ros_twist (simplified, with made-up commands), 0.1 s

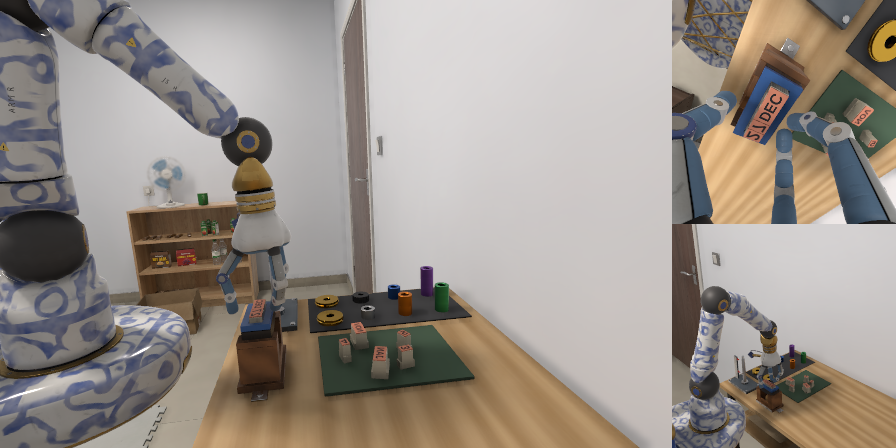R 386 -22 122, 5 0 -100, 100 -5 5, 40, tips 0 -61 147, 10 6 147, -10 6 146. Base. Camera 413 -584 340, 15 97 -18, 99 -16 -6

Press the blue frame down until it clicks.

twist: {linear: {x: -0.020, y: -0.002, z: -0.008}, angular: {x: -0.04, y: 0.05, z: -0.05}}
gripper: {position: 0.040}
thumb: {thumb_x: 0.000, thumb_y: 0.000, thumb_z: 0.000}
index: {index_x: 0.000, index_y: 0.000, index_z: 0.000}
middle: {middle_x: 0.000, middle_y: 0.000, middle_z: 0.000}
cmd_vel: {linear: {x: 0.000, y: 0.000}, angular: {z: 0.00}}
